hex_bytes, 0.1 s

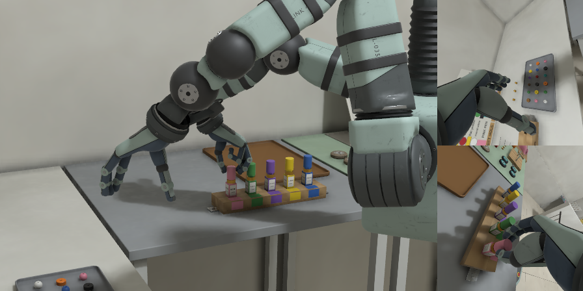R 33 547 1633, -1 100 0, 100 1 7, 22, tips 13 22 104, 20 55 104, 5 58 105, -8 36 47. L -118 391 1058, 0 100 0, 92 0 -38, 81, tips 13 10 103, 18 -89 104, 3 -89 105, -11 -90 102. Base. Camera 1444, 0 29 96, 100 0 0

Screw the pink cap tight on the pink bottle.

7F28047F97FF7F5583B22800800800800800800800800800800800800800800800800800800000800800800800800800800800800800800800800800800
